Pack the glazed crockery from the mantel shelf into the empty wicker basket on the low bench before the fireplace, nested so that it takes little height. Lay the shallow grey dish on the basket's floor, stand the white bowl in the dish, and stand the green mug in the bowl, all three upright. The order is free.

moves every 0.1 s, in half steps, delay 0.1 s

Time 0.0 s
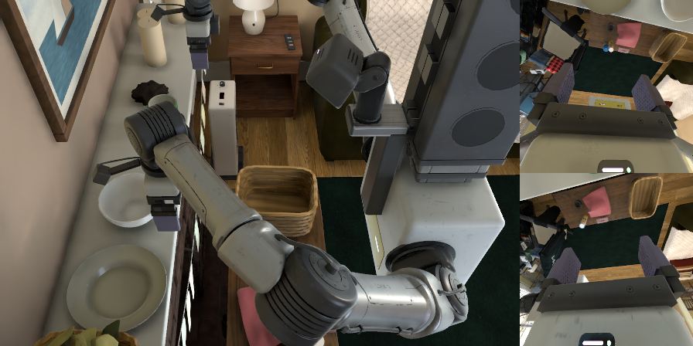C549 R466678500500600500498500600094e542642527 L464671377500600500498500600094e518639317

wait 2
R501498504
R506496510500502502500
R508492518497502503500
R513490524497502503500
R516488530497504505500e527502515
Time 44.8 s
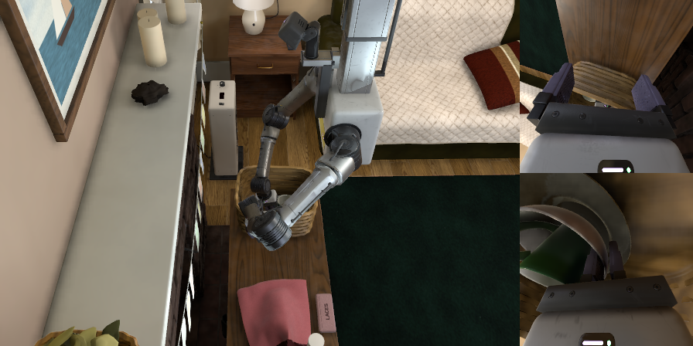C549 R517965595530595499405530504013e520875661 L508913526532595499405532504094e512819465

hold
hold
hold
hold
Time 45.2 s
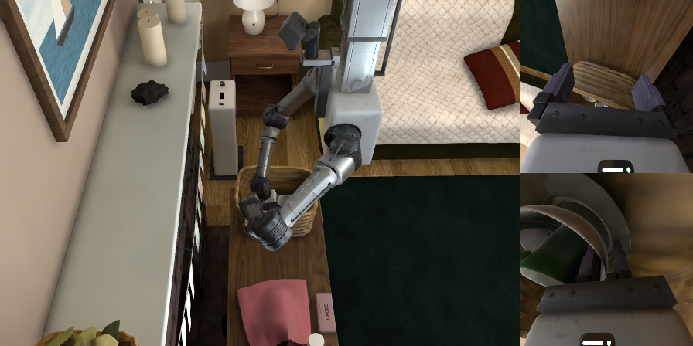C549 R517965595531595499405531504023e520875661 L508914526532595499405532504094e512819465

hold
R498496500
R496488501
R492474500
R487462501
R487450501
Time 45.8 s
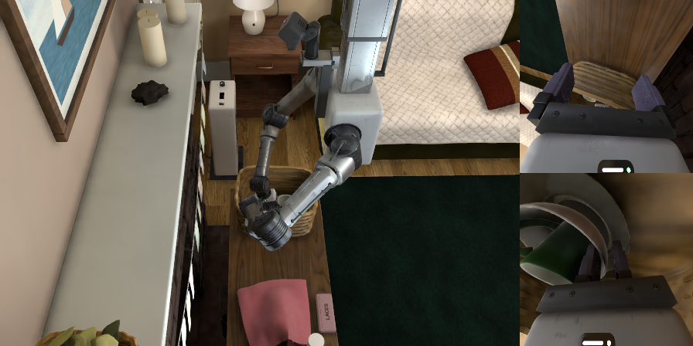C549 R516962595531595499405531504023e519875662 L508914526532595499405532504094e512819465

R487440501
R492422500
R496408499500500500540
R498398500500500500540e470464532
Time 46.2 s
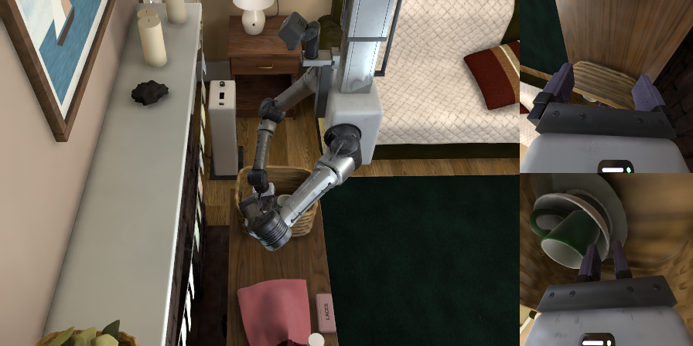C549 R514950595530595499405530504023e516871668 L508914526532595499405532504094e512819465

R500394500500498498540e468462530
R500392500500498498540e470462524
R500394500500500498540e472464522
R500398500500500500540
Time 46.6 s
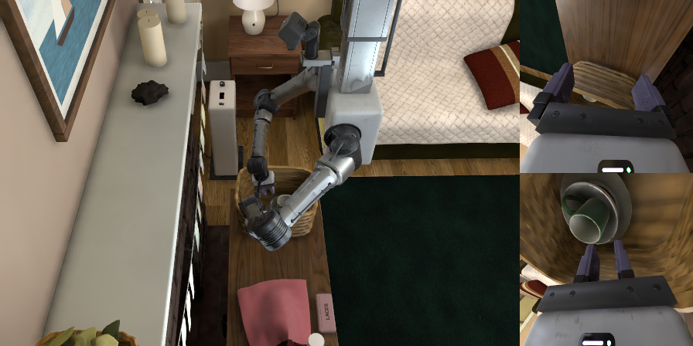C549 R514929595530595499405530504031e510863674 L508914526532595499405532504094e512819465

R502410500500500500540
R502434500500500498540
R500462498500500498535
R500484498
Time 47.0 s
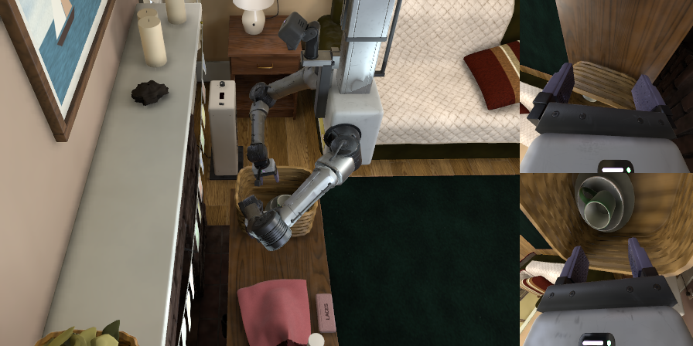C549 R514910595530595499405530504069e505857677 L508914526532595499405532504094e512819465

hold
hold
hold
R500500500
hold
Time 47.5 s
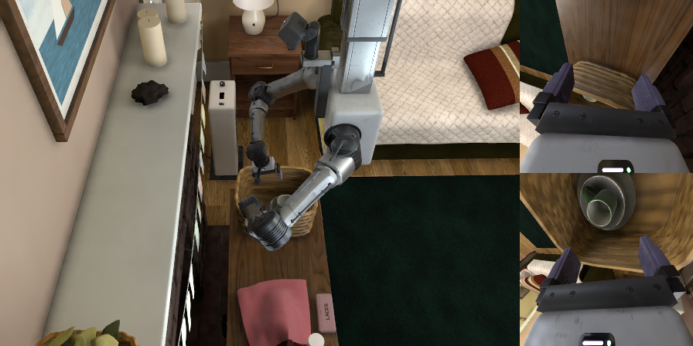C549 R514908595531595499405531504094e505856677 L508914526532595499405532504094e512819465

hold
R499500498
hold
hold
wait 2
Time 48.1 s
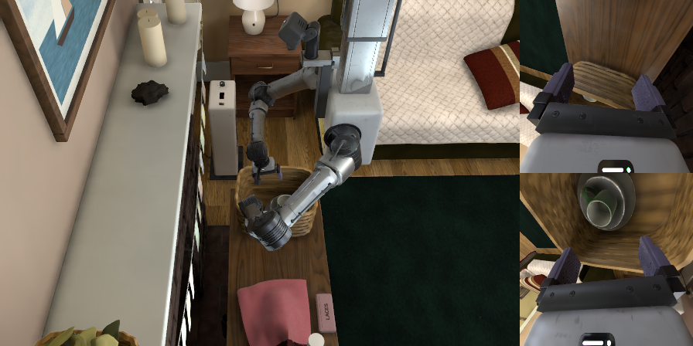C549 R514908595531595499405531504094e504856676 L508914526532595499405532504094e512819465

hold
hold
hold
hold
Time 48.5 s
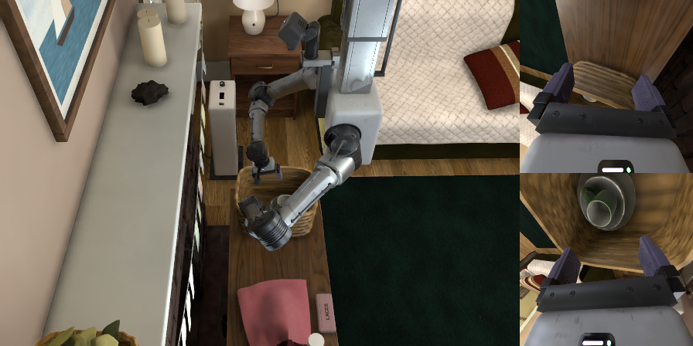C549 R514908595531595499405531504094e504856676 L508914526532595499405532504094e512819465

hold
hold
hold
hold
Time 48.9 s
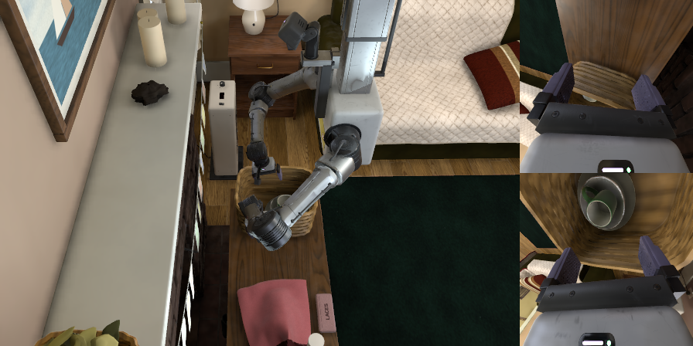C549 R514908595531595499405531504094e504856676 L508914526532595499405532504094e512819465

done
